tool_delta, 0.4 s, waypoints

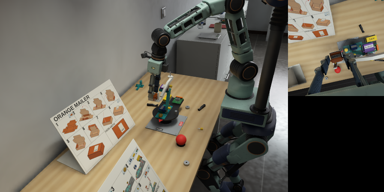R 20 605 1083, -13 99 7, 43 -1 90, 51. Base. Camera 865, -2 50 86, 100 4 0

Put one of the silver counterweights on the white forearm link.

R493534449500500500500
